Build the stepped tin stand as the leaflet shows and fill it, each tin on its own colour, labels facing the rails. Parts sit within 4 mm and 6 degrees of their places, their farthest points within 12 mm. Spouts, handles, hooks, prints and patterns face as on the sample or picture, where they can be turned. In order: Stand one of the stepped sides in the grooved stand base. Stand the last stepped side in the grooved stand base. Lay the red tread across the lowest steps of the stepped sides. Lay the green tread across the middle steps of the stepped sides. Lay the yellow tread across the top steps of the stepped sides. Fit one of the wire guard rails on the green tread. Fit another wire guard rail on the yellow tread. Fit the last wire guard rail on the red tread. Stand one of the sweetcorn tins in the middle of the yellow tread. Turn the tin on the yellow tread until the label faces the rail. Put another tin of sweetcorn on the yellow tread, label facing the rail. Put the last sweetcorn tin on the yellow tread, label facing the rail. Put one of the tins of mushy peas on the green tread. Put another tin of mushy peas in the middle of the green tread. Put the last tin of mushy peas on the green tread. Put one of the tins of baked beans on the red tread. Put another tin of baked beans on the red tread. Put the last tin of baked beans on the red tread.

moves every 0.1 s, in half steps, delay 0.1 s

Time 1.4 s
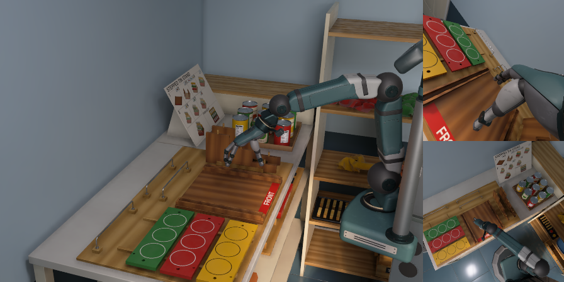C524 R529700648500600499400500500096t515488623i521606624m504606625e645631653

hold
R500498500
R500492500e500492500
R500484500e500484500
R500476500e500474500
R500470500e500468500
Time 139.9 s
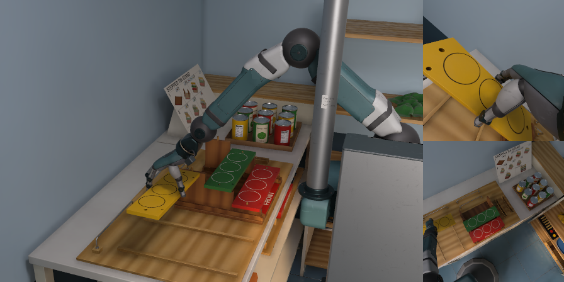C524 R465691585500600497406501533093t515493624i521600625m504601625e554577562

hold
hold
R502500501500500500500
B506500500
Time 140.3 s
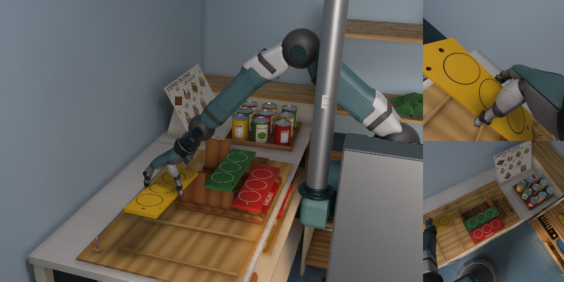C524 R464691585500600497406501533093t515493624i521600625m504601625e554577562

B516500500
B528500500
B539500500
B549500500
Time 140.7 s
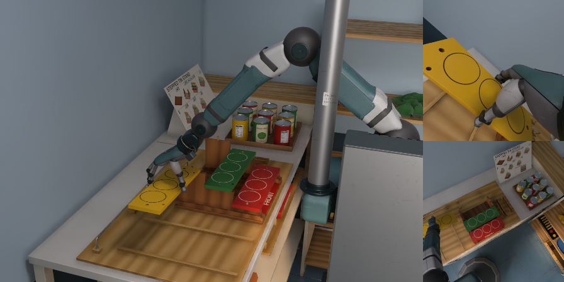C524 R468691595500600497406501533093t515493624i521600625m504601625e558577572

B557500500
B562500500
B567500500
B569500500
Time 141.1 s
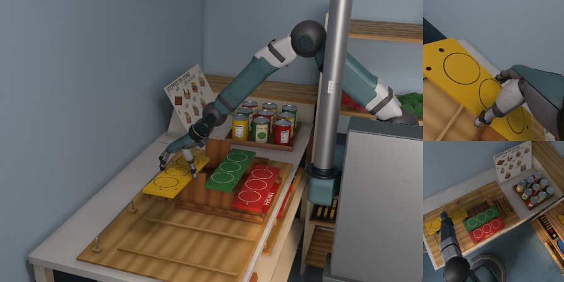C524 R476691619500600497406501533093t515493624i521600625m504601625e566577596

B568500500
B565500500
B560500500
B554500500
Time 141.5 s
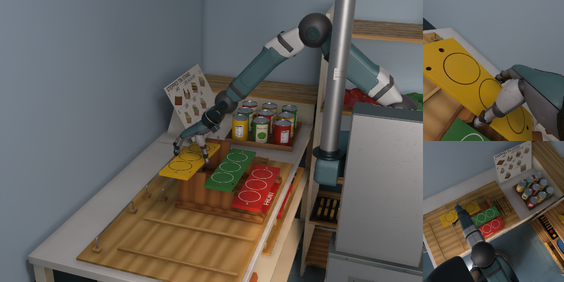C524 R486691646500600497406501533093t515493624i521600625m504601625e575577622

B545500500
B536500500
B525500500
Rt502529503i500481503m499490501 B513500500
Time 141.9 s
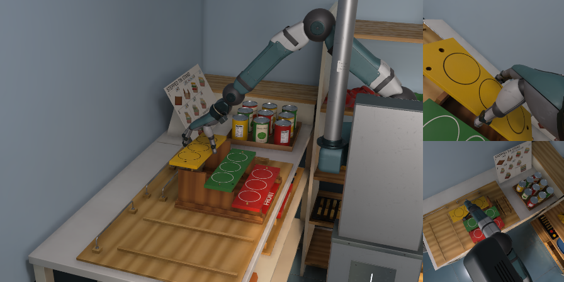C524 R491691661500600497406501533093t515493624i521600625m504601625e581577637

hold
hold
hold
hold
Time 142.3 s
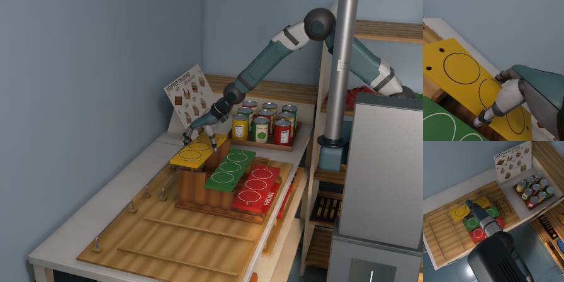C524 R491691661500600497406501533093t516493624i521601625m504601626e581577638

hold
hold
R503498503
R512496524503500497500
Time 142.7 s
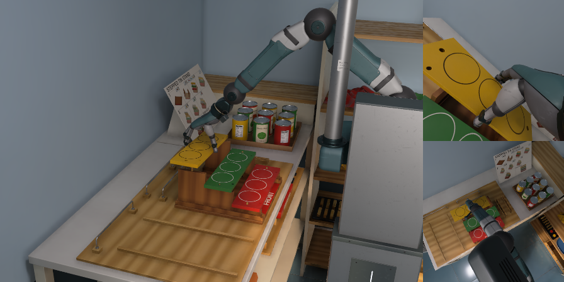C524 R491691661500600497406501533093t516493624i521601625m504601626e581577638

R520496545506498496500t500529502m499490500
R521502548508498497500
R516510539505498498500
R509514521
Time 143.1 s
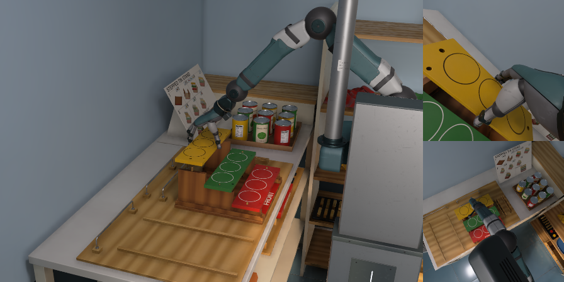C524 R495692670502600501405502532093t516493624i521601625m504600625e582578641

R502514510
R501510503500500500500
R502508501
R502506501
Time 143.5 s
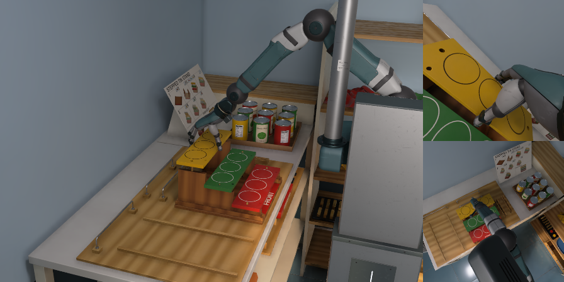C524 R495695671503600502405502532093t516493624i521601625m504600625e581579642

R502506501t499529502m500490500
R500504500
R500502500
R502502501
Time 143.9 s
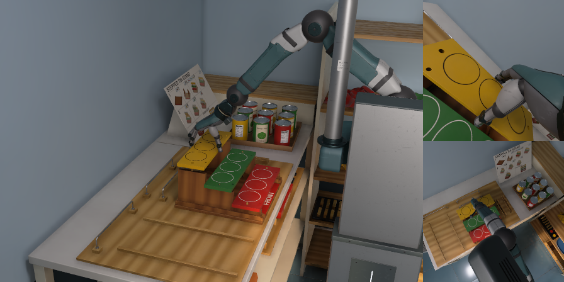C524 R495696672503600502405502532093t515493624i521601625m504601625e580580643

R502502501
R502504501
R500504500
R501504503
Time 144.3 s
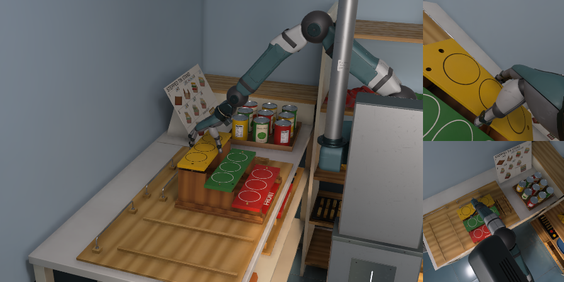C524 R495697672503600502405502532093t515493624i521601625m504601625e580581643

R501504503
R502506501
R502508501
R502510501
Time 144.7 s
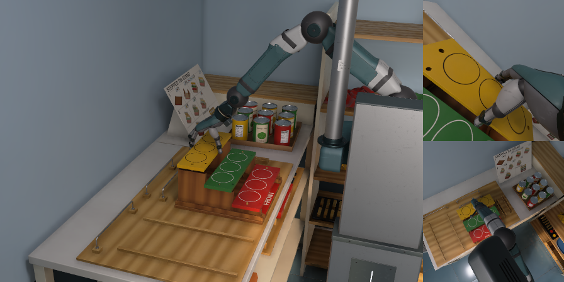C524 R495698672503600502405502533093t515493624i521601625m504601625e580581643

R501506498
R500502496
R498502495
R500502496
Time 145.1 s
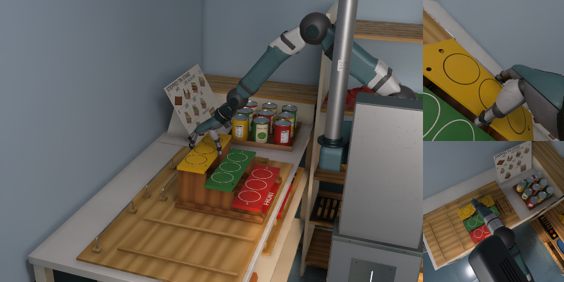C524 R495699672503600502405502533093t515493624i521601625m504601625e579582643

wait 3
Rt500514502i500490502m500495500
R501498498t499500500i500499500m500499500
R501496498t500498500i500502500m500502500
R503488499t500497499i500504499m500504500
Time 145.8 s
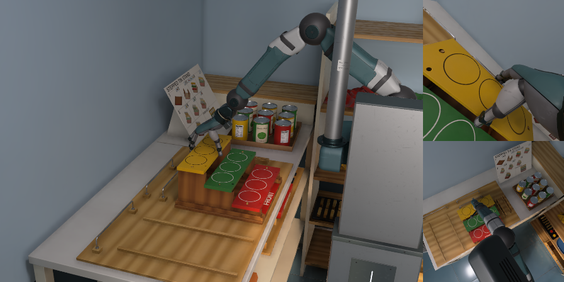C524 R495700672503600502405502533095t515491624i521602625m504601625e579582643

R508466497t501496499i500504499m500505500
R519450491499500497500
R551456476496500490500t500499500i500501500
R581476460492500484500
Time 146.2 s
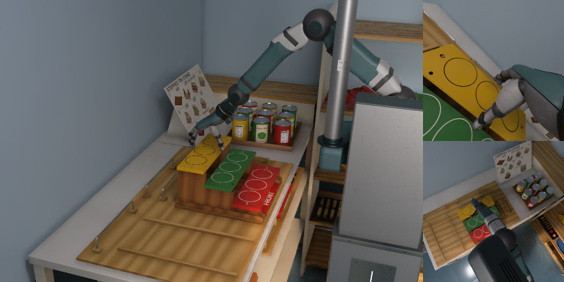C524 R498692670504600501405503532096t515487623i521607624m504606625e584575641

R596492451490502478500
R601502451490502476500
R598518452490500476500
R587534456491500479500
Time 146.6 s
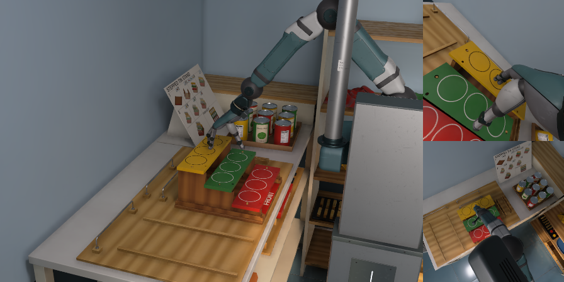C524 R519691660518598495407519532096t515488623i521606624m504606625e592567637

R561550469494500484500
R533554483
R514538493
R503514497499502497500
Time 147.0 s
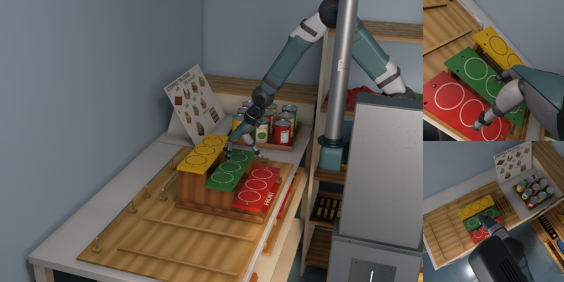C524 R530701654526596491409528531096t515488623i521606624m504606625e590569637

hold
R500498500500500500500
hold
hold
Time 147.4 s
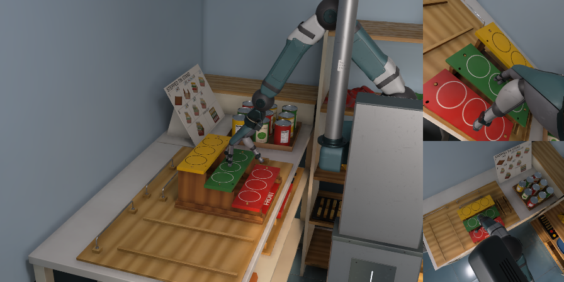C524 R530701654527596490410529532096t515488623i521606624m504606625e589569637

B499500500
B490500500
B475500500
B460500500
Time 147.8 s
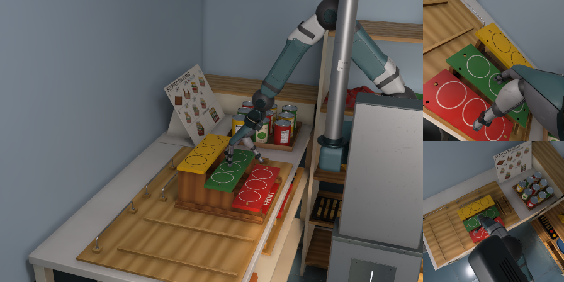C524 R530701653527596490410529532096t515488623i521606624m504606625e588569633

B452500500
B452500499
B460500499
B475500499
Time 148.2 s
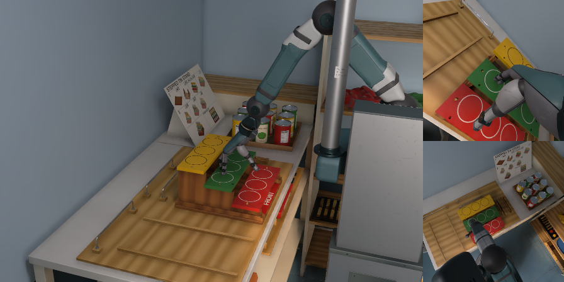C524 R523701634527596491410529532096t515488623i521606624m504606625e582569615

hold
hold
hold
hold
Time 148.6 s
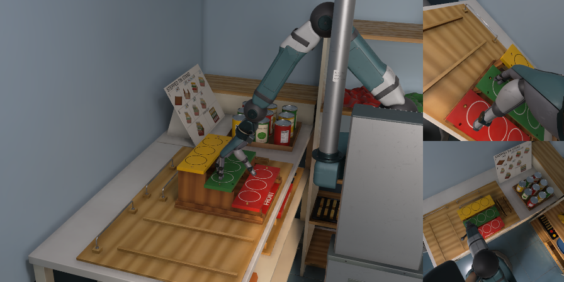C524 R522701631527596490410529532096t515488623i521606624m504606625e581569613

hold
hold
hold
hold
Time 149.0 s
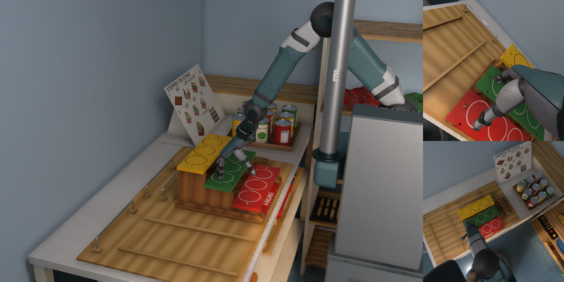C524 R522701630527596490410529532096t515488623i521606624m504606625e581569613

hold
hold
R502512501
R502524501
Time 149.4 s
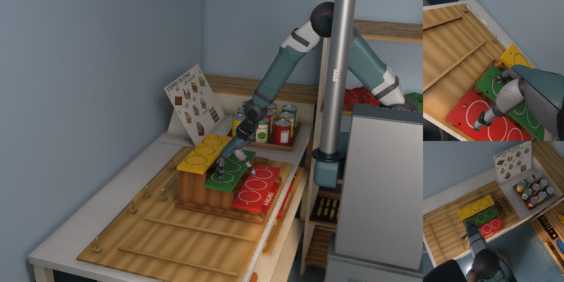C524 R522701630527596490410528532096t515488623i521606624m504606625e580570613

R501526498
R500522496
R503524493m501502500
R504528491
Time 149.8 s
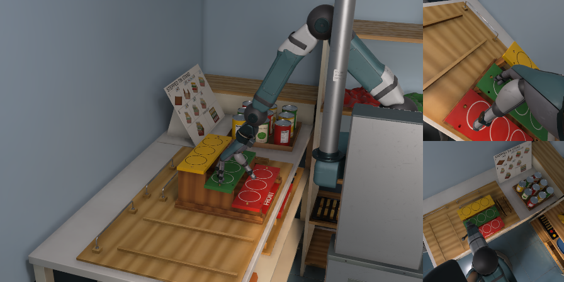C524 R521705630525596491409527532096t515488623i521606624m503604624e578572614

R505534489498500495500m501503501
R505536487497500492500m502504502
R508536486
Rm502506503
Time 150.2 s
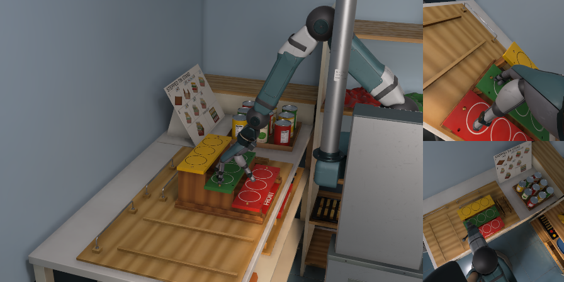C524 R521707630521597492408523533096t515488623i521605624m504602623e578572614

Rm501507503
Ri501501500m501508503
R508528486m501509503
R504510491m501510503
